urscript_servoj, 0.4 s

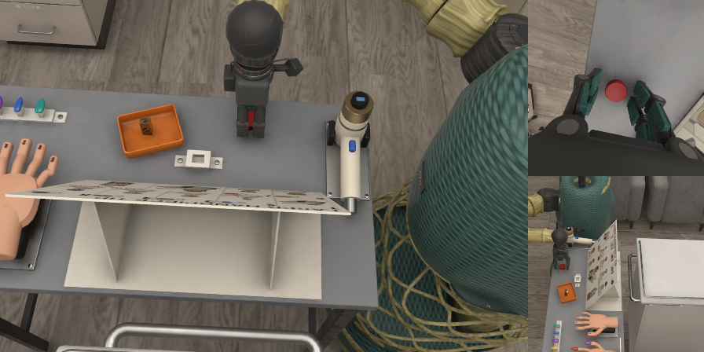R joints 102 41 99 125 107 98 -98, 540 -60 21, 0 0 -100, -8 100 0, 54. Torso joints 396. Camera 489 485 844, 2 -46 -89, -99 -11 4
servoj([1.7780, 0.7080, 1.7258, 2.1901, 1.8662, 1.7068, -1.7031])
rq_move(133)
set_torso([0.396])

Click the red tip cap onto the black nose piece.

rq_move(203)
